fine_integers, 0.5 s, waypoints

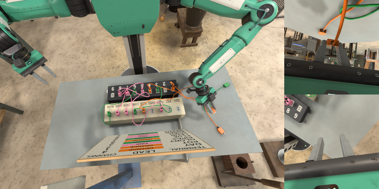R 434 -404 325, 18 19 -97, 69 -72 -1, 38. L 600 414 78, 62 45 -64, -60 80 -1, 24. Camera 818 36 818, -44 -2 -90, 9 99 -7
43424,-40359,32487,-27989,-11197,-3654,3776,59962,41359,7751,-7274,21725,3229,2377

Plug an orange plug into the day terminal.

43499,-40393,32452,-27982,-11197,-3652,3776,58910,36593,11362,-12507,24388,2567,0
